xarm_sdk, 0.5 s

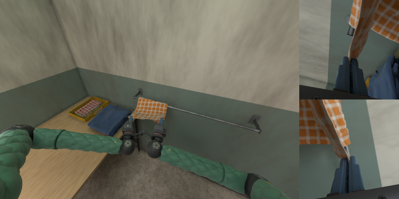R 665 3 290, 99 -14 4, -4 0 100, 2. L 673 220 266, 98 16 8, 8 -1 -100, 2. Base. Head 8 35. Camera 149 15 820, 81 11 -58, 14 -99 0
right.set_servo_cartesian([664.6, 3.3, 289.6, 87.6, -0.1, 82.0])
right.set_gripper_position(16)
left.set_servo_cartesian([673.4, 219.9, 265.8, -85.3, -1.4, -81.0])
left.set_gripper_position(15)
base.move(0.0, 0.0, 0.0)
head.move(7.9, 35.0)

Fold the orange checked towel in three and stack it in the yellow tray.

right.set_servo_cartesian([671.6, -11.4, 387.5, 98.7, 0.7, 86.8])
right.set_gripper_position(40)
left.set_servo_cartesian([663.5, 209.4, 369.2, -96.8, 0.9, -78.0])
left.set_gripper_position(0)
base.move(0.0, 0.1, 0.0)
